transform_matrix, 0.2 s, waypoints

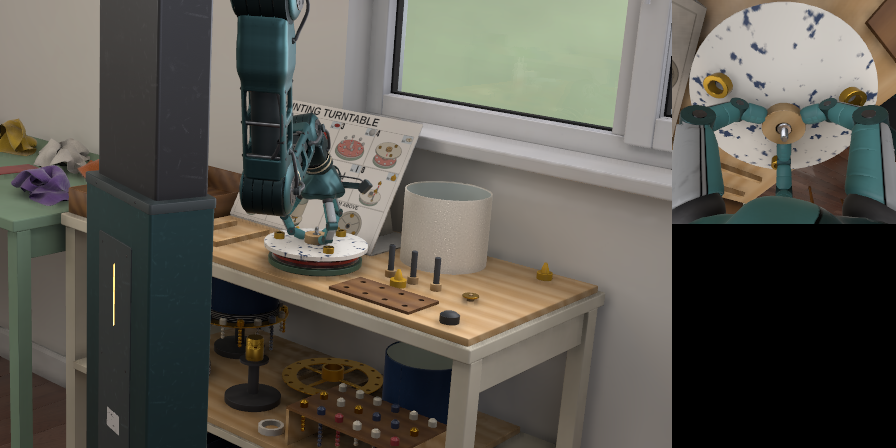R 377 253 842, 0 0 -100, -94 -34 0, 41, tips 0 -29 137, 25 14 136, -25 15 136. Base. Camera -869 -1530 1449, 57 78 -25, 82 -57 6
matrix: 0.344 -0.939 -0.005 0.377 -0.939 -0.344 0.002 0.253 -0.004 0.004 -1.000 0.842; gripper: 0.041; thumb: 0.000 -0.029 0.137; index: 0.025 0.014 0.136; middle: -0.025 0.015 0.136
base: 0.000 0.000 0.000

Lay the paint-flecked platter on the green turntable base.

matrix: 0.344 -0.939 -0.004 0.377 -0.939 -0.344 0.004 0.253 -0.006 0.003 -1.000 0.841; gripper: 0.027; thumb: 0.000 -0.025 0.135; index: 0.019 0.010 0.134; middle: -0.019 0.011 0.134
